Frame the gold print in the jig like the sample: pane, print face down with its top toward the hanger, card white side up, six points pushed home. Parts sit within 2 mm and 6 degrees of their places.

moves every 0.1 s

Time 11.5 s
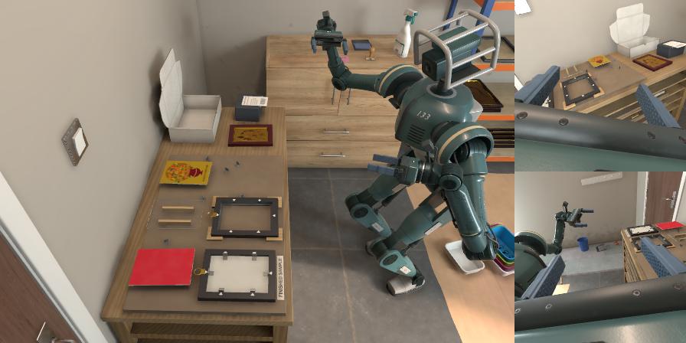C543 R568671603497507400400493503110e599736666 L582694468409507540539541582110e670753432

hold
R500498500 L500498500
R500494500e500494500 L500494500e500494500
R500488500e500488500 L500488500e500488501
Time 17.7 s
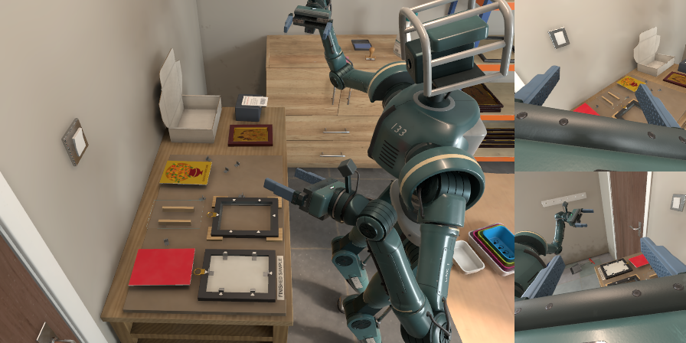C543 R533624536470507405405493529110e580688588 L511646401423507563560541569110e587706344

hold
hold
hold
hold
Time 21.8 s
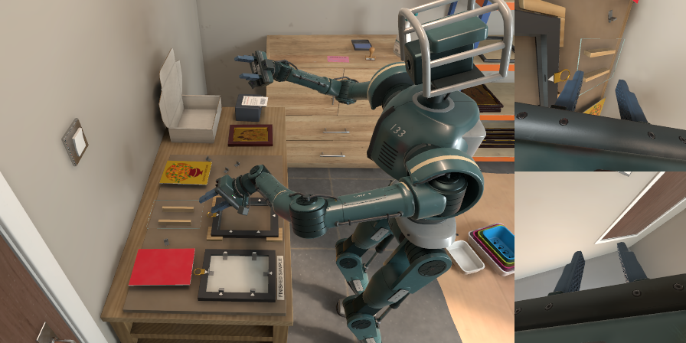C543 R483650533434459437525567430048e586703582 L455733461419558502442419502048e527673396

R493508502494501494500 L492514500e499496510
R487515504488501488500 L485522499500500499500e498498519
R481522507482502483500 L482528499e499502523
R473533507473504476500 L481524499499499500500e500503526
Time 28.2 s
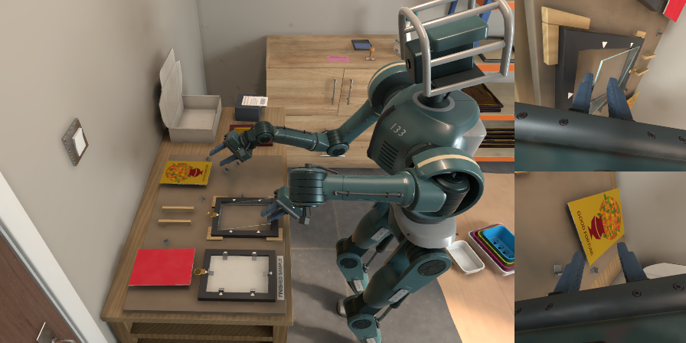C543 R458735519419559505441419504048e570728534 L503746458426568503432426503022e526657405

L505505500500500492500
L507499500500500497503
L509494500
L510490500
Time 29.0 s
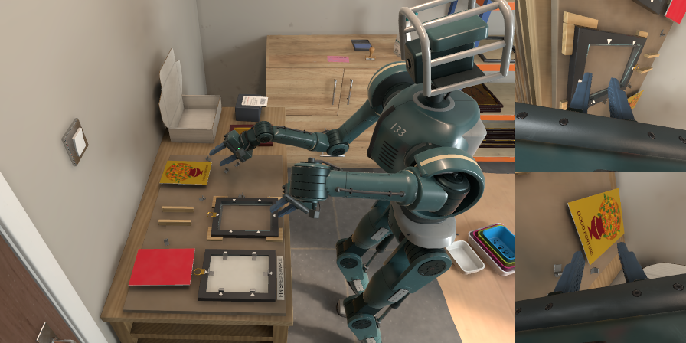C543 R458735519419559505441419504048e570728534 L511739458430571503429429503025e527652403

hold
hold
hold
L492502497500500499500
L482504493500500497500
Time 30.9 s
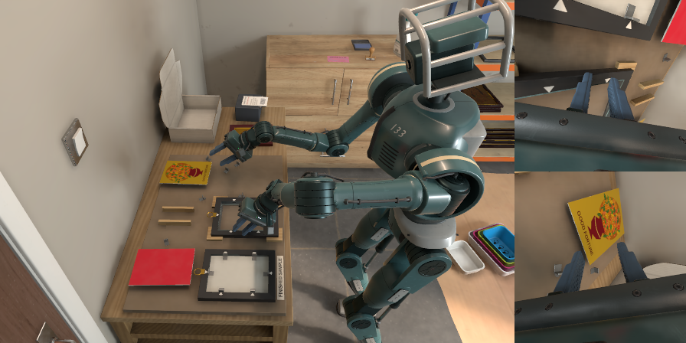C543 R458735519419559505441419504048e570729534 L481748445443582501418443503024e528652391

L500502505
L500502507
L500502508
L500501507
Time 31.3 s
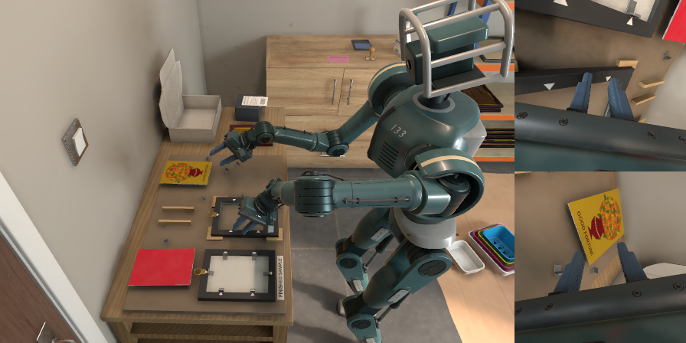C543 R458735519419559505441419504048e570729534 L481748447443582501418443503025e528652393

L502497505
L503491501
L506482498
L508476496
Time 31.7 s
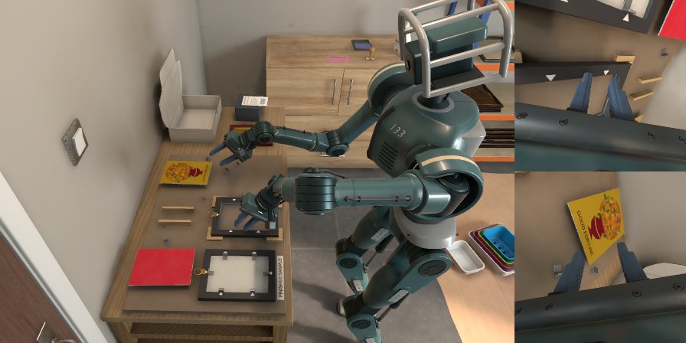C543 R458735519419559505441419504048e570729534 L483743447443582502418443503025e528649392

L508478497
L505485498
L503493499
hold
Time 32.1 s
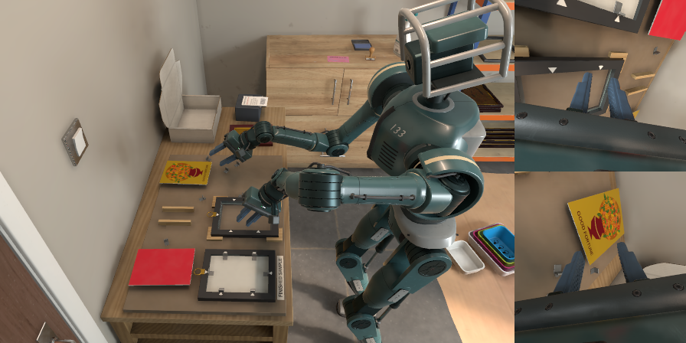C543 R458735519419559505441419504048e570729534 L485737446443582502418443503025e530644389

hold
hold
R496506501500501500497 L500501499502497499523
R491513501 L499501499505494498500
R484522501500500499500 L498500498509489497500
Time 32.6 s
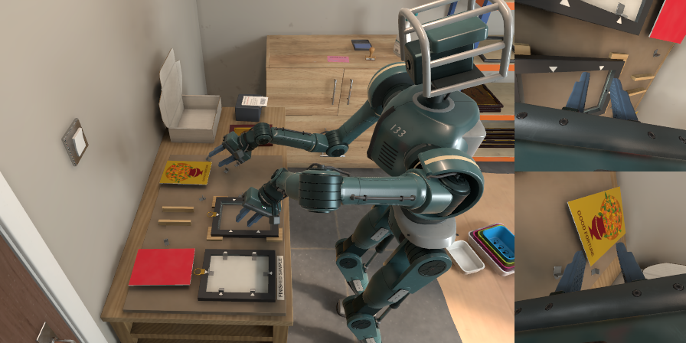C543 R457737519419559506441419504045e569728533 L485737446444583502417444498035e530645388

R480527501 L497499498514483496500
R481525501 L495498497521474494500
R484518501 L494497498527466491500
R486511501 L494497497529462490500
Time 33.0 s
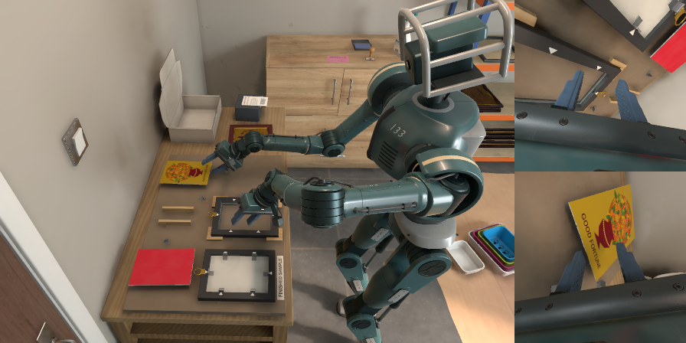C543 R449747520420560505440420504045e565726531 L483737445450586507421458455048e531649381

R488508501 L494497498529462489500
R492504501 L495498498529462488500
R496500500500501500490 L495498497529461487500
R499497500500501502500 L497498497528461486500
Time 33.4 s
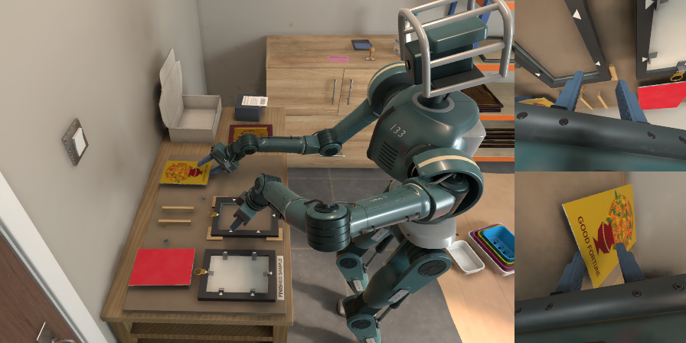C543 R445749520420560506440420504041e562725530 L481736445458589518457498410048e534656372

R502495500500500504484 L497498498527461485500
R503491500500500507500 L498499499526462484500e506513487
R502488500501500510487 L498499499526462483500
R501485500501500512500 L498499498526462482500
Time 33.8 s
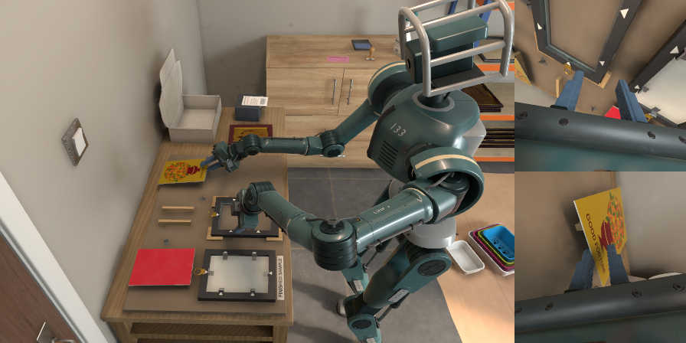C543 R446746520415552506448415504016e566726530 L480735444465589531514537408048e537662366

R500485500501500512484 L499500499525462481500
R498486500501500511500e506506501 L499499500525462480500
R497489500501500509500 L500499500525463479500e507510490
R498494500500500505500 L500499499522467479500
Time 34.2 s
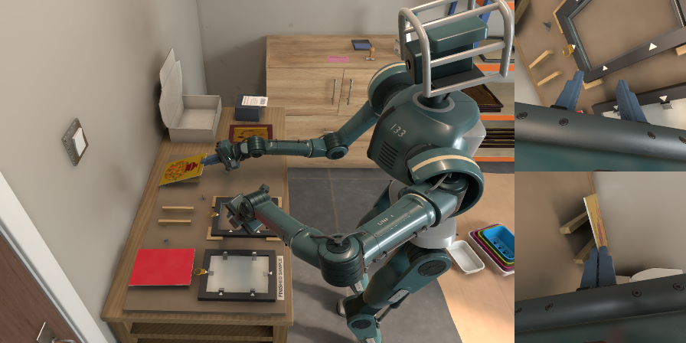C543 R445740520408538507462408503001e569729530 L480735444470584544568551448048e540668361

R499495500500500503500 L499499500519471482500
R499498500 L499500500515478486500
L500500500510485490500
L499499500505493495500
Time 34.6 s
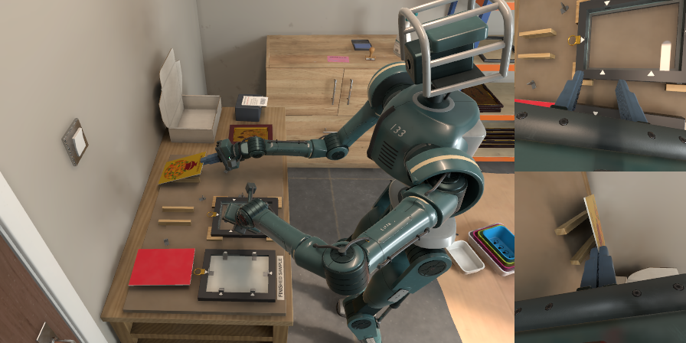C543 R445739520407536507464407503000e569729530 L480734444471580553590541486048e542670359

hold
hold
hold
L501492500500500500500
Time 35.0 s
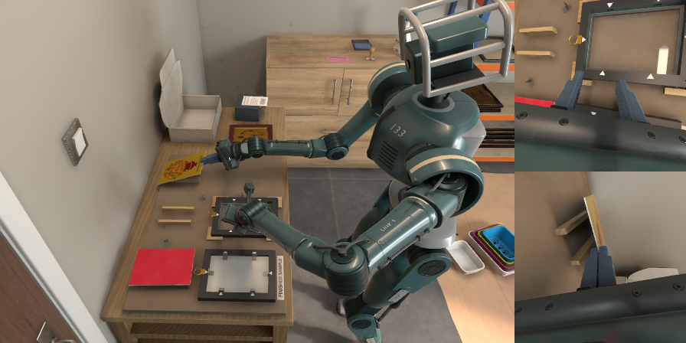C543 R445739520407536507464407503000e569729529 L479734444472580553591540488048e542671359

L501484499502498499500
L502481494508490495500
L503485489514481491500
L505489486517476488500
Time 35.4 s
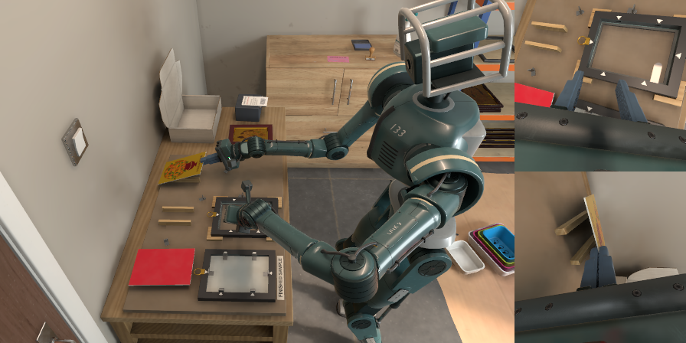C543 R445739520407536507464407503000e569729529 L480727441468575558594533510048e545669354

L505491485518476488500
L504492485518476488500e519500481
L504493484518476488500e519497482
L504493484519475488500e520499483
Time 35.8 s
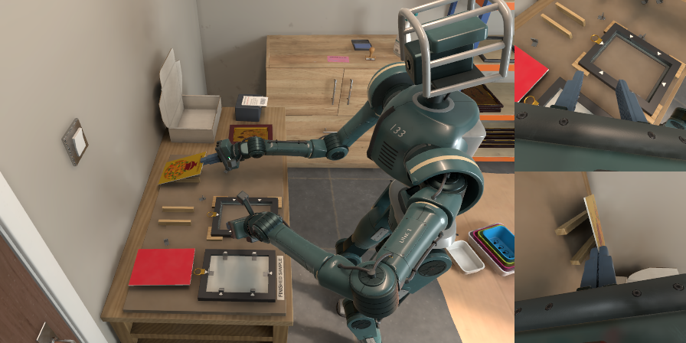C543 R445739520407536507464407503000e569729530 L482724434459565564588509548048e553669347

L504493484518476488500
L504493485517478488500
L503494486516479489500
L504494486517478489500
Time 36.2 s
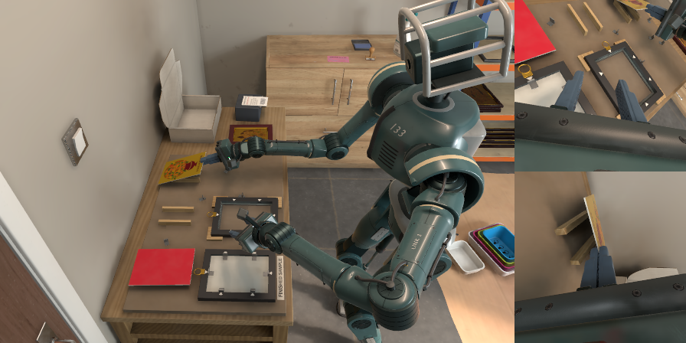C543 R445739520407536507464407503000e569729530 L484721428448558563567481572048e561670341

L504493484518476488500
L504493483518475487500
L503494482518475487500
L503494483518477488500
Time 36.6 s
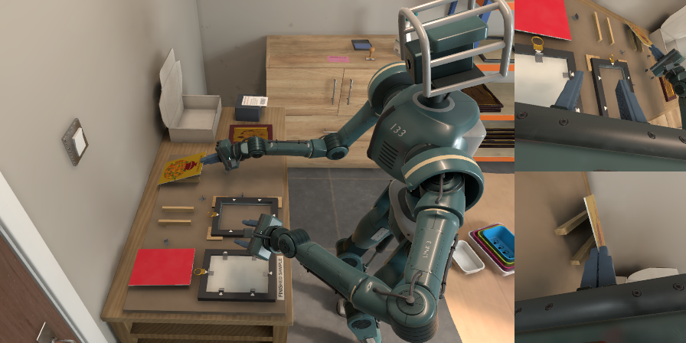C543 R445739520407536507464407503000e569729529 L485718421437552557534452581048e569673336

L503494484517478489500
L504495484517478489500
L504495483517477488500
L504495482518476488500
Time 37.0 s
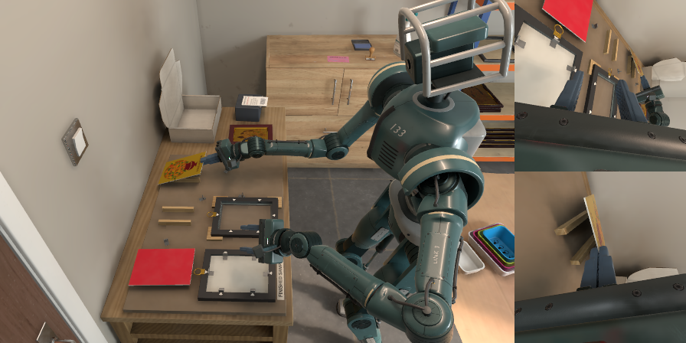C543 R445739520407536507464407503000e569729530 L487716414428551547499431572048e576676334

L504494482518475488500e512500495
L505495482518475488500e510496495
L505494481519475488500
L505495481519475487500
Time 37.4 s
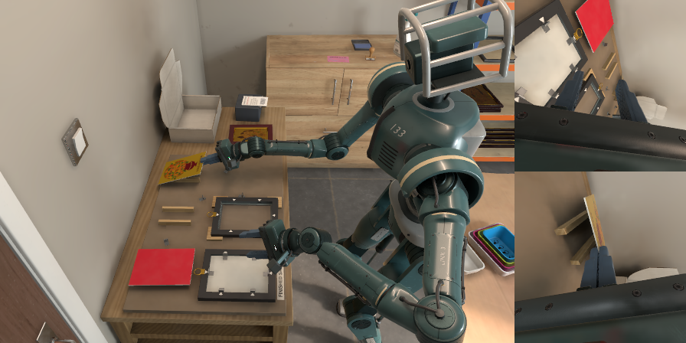C543 R445739520407536507464407503000e569729530 L489714406422553534464418545048e581675332

L505496482518476488500
L505497486515481490500
L504497489511486493500
L502499494506492496500
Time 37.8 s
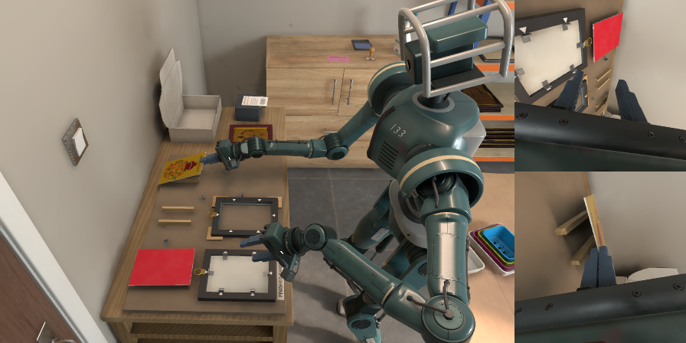C543 R445739520407536507464407503000e569729530 L491712401422557525446418518048e583674331

hold
hold
L500500500
R501499499
R504493497504499502500
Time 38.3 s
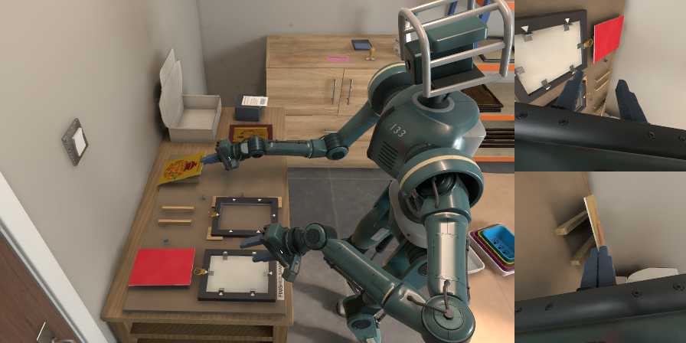C543 R445739520407536507464407503000e569729530 L491712401422558524445418517048e583674331

R507485493509497503500
R514473487520494505500
R520464481529492506500
R525464476537490506500e510502518
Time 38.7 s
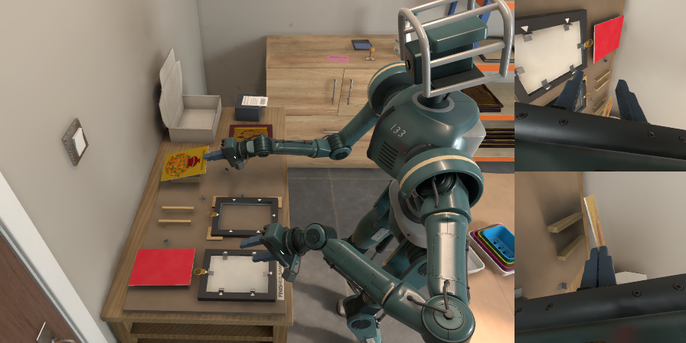C543 R450729515404528508471407476000e573730532 L491712401422558524445418517048e583674331

R527467474542490505500e506498523
R528474474545490503500
R528478474545491502500
R528482473545491501500
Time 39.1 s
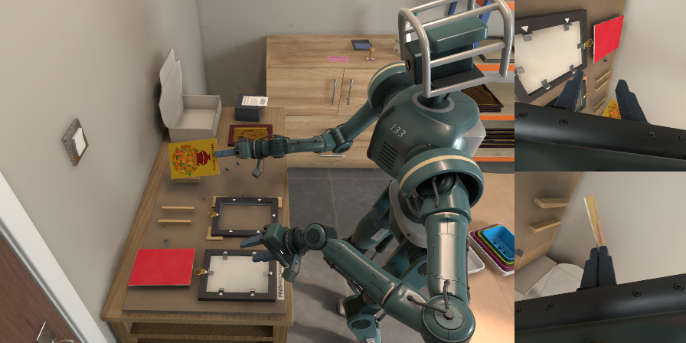C543 R462717504402518508483439423000e575729541 L491712401422558524445418517048e583674331

R529485473545491500500e494490519
R527489475541492499500e492489516
R525492477537494499500e492491510
R523496477534494498500e492493505
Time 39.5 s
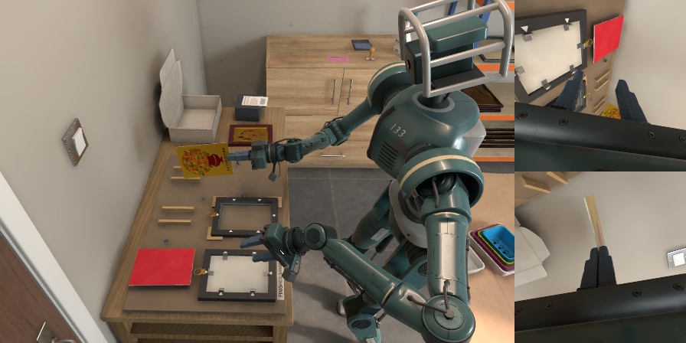C543 R473712494401515506493493401000e572725547 L491712401422558524445418517048e583674331

R523498478534494498500e491494503
R525500476537493497500e489493501
R528504473542493496500e487493498
R529507472544492495500e486492496
